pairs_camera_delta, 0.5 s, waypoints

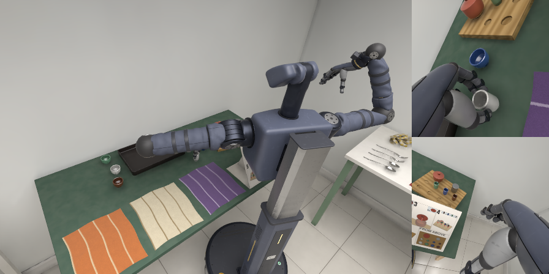R 627 -253 1152, -18 84 51, -47 -53 71, 96, tips 15 -12 123, 21 106 124, 4 106 125, -13 107 122, -28 104 102. L -59 104 1386, -7 80 59, -20 57 -80, 27, tips 14 -24 125, 25 -66 126, 6 -66 125, -10 -41 60, -21 -40 54. Base. Camera 1760, 7 -80 -59

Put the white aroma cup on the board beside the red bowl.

R: position x=+0 y=+0 z=+0 thumb thumb_x=+0 thumb_y=+0 thumb_z=+0 index index_x=+0 index_y=+0 index_z=+0 | L: position x=+2 y=-18 z=-14 grip=-15 thumb thumb_x=+2 thumb_y=-11 thumb_z=-2 index index_x=-2 index_y=+7 index_z=-2 middle middle_x=+0 middle_y=+4 middle_z=-1 ring ring_x=-1 ring_y=-2 ring_z=-3 little little_x=+0 little_y=-2 little_z=-3 | base forward=+0 left=+0 turn_left=+0.0
